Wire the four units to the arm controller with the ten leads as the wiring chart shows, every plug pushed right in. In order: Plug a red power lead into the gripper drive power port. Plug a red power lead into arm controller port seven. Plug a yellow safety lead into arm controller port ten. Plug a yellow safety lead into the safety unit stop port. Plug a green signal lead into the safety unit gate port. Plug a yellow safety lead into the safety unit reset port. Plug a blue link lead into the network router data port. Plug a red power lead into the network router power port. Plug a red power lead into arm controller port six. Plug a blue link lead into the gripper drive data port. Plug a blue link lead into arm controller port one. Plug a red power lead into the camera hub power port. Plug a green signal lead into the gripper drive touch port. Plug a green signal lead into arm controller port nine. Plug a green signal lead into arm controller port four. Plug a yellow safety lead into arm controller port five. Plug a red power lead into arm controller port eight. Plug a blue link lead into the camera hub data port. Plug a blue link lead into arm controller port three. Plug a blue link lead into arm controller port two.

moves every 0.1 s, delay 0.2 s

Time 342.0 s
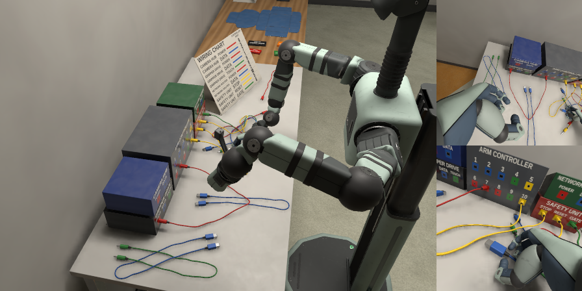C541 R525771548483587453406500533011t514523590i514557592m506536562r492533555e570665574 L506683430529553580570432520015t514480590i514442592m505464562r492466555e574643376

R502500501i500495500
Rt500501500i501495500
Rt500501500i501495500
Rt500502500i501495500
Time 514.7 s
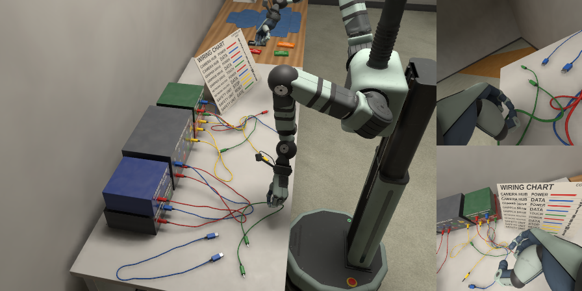C541 R549683627492552415445568548015t514520591i514559591m505536562r492534556e623613619 L544754461466594495486500599000t514470591i516457592m505463556r492465550e550647488

L504520509
L502517505
L502513503
L501508501
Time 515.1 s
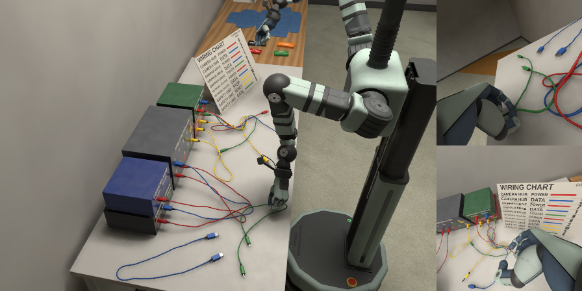C541 R549683627492552415445568547015t514520591i514559591m505536562r492534556e623613619 L547764468466594495486500599000t514470591i516457592m505463556r492465550e548659496

L501503500t500500499i500498499m500500502r500501501
Lt499507501i498489500m500500504r500501504
Lt499512500i497483499m500500505r500501505
Lt500512501i498485500m500500504
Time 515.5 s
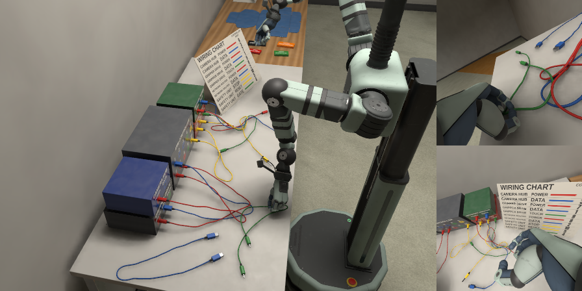C541 R549683627492552415445568547015t514520591i514559591m505536562r492534556e623613619 L547768469466594495486500599000t514470590i516457592m505463557r492465550e548663498

Lr499500503
Lt500503500
hold
L500499499
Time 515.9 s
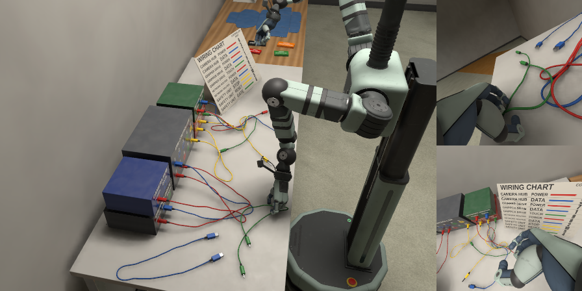C541 R549683627492552415445568547015t514520591i514559591m505536562r492534556e623613619 L547768469466594495486500599018t514482591i514440592m505464562r492466555e548663498

L500494498
L499487498
L497477497r501500500
L496468496r501500499
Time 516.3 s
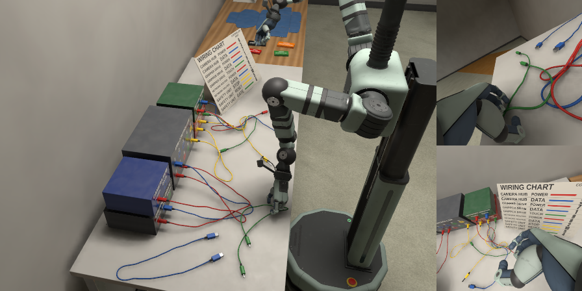C541 R549683627492552415445568547015t514520591i514559591m505536562r492534556e623613619 L547767469466594495486500599019t514482591i514439592m505464562r491466556e548662497

L496465494500498500500e507464484
L496465490500497500500e509465481
L496468483499493502500e509469480
L497472477498488504500
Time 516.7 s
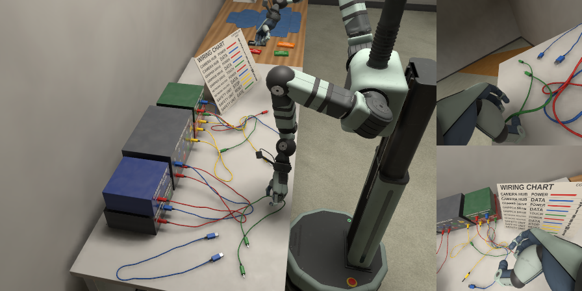C541 R549683627492552415445568547015t514520591i514559591m505536562r492534556e623613619 L545752467466594495485500599019t514483591i514439592m505464562r492466556e552644491

L497475472498484505500
L497476469498483505500
L497477470498484505500
L498478472498485505500
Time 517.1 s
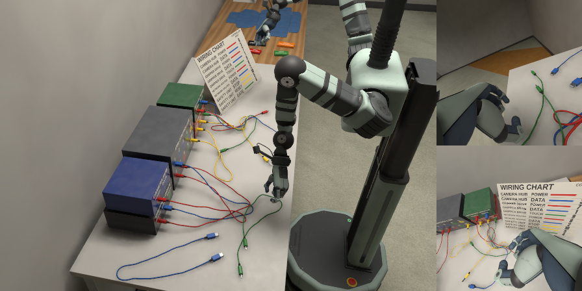C541 R549683627492552415445568547015t514520591i514559591m505536562r492534556e623613619 L543741458463592487469501595019t514483591i514439592m505464562r492466555e555636483

L499483478498488504500
L499489486499492502500
L500495493500496501500
hold
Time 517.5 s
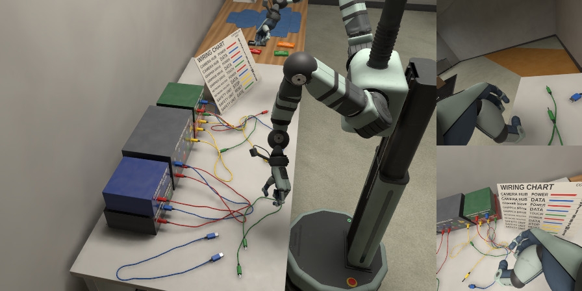C541 R549683627492552415445568547015t514520591i514559591m505536562r492534556e623613619 L542732446461589476449500586019t514483591i514439592m505464562r492466555e559629474

hold
hold
hold
hold
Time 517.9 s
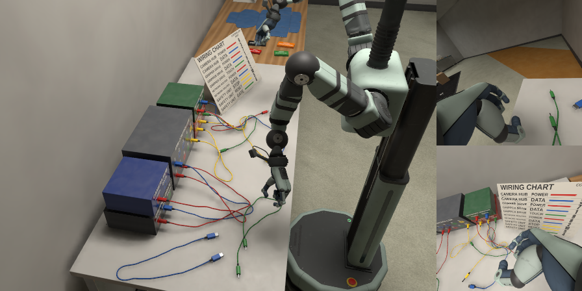C541 R549683627492552415445568547015t514520591i514559591m505536562r492534556e623613619 L542731444461588475446500584019t514483591i514439592m505464562r492466555e560628473

L500500499
hold
L500500499
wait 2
R502503493501499501500 L500497501501503501500t500498500i500502500
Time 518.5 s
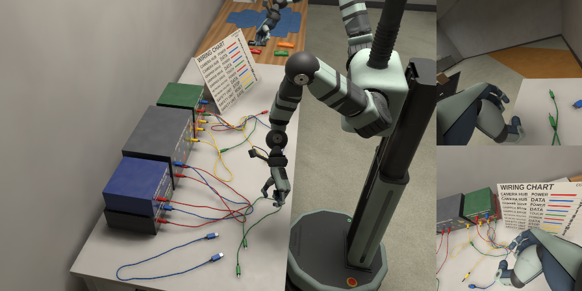C541 R549683627492552415445568547015t514520591i514559591m505536562r492534556e623613619 L541731444461588475446500584019t514483591i514439592m505464562r492466555e559628473

R502507485503497501500 L498494502502506502500t500498499i500502499
R503513475505494502500 L496491504504510502500t500495499i500504499m500500499r500500498
R504519465507492504500 L494488506506514503500t500499500i500501500m500500501r499500500
R505523459508491505500 L493486506507516503500t500499500i500502500m499500500
